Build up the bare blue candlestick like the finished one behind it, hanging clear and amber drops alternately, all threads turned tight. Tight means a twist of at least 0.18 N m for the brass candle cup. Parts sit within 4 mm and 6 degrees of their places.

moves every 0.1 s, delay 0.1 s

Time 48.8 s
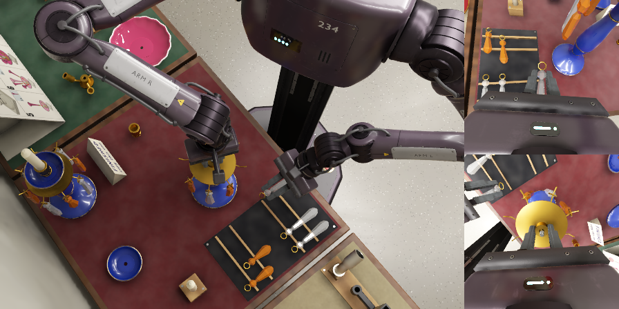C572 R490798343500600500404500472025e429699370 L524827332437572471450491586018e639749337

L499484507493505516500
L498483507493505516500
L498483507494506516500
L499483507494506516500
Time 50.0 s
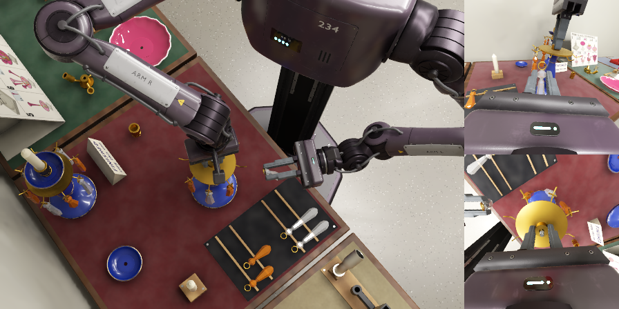C572 R490798343499600500404500472025e429699370 L521805340402503482482494598018e642748340

L484491503495504513500
L483494501496504511500
L489497500497503506500
hold
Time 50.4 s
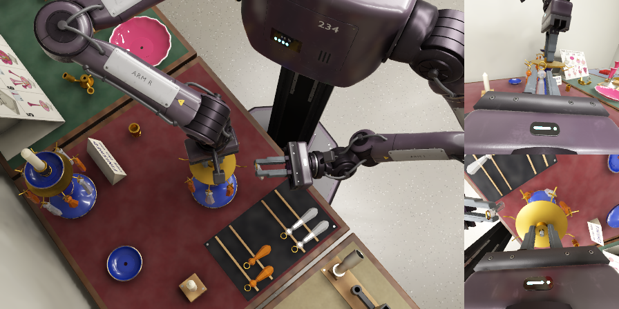C572 R490798343500600500404500472025e429699370 L515802341402481489489499599018e634755341

hold
hold
L494503502500499502500
L488506503500499505500
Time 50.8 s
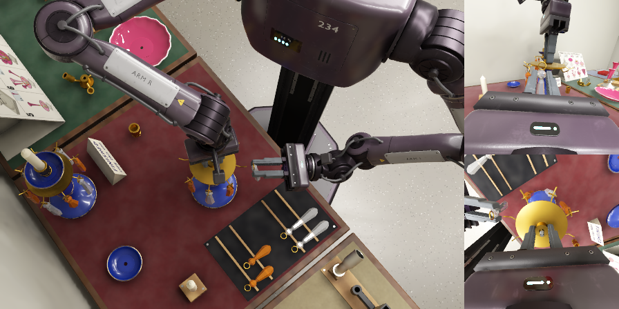C572 R490798343500600500404500472025e429699370 L514801341402480491490500600018e633756341

L486507503499500506500
L487507503499500505500
L490507502500500504500
L494508502500500503519
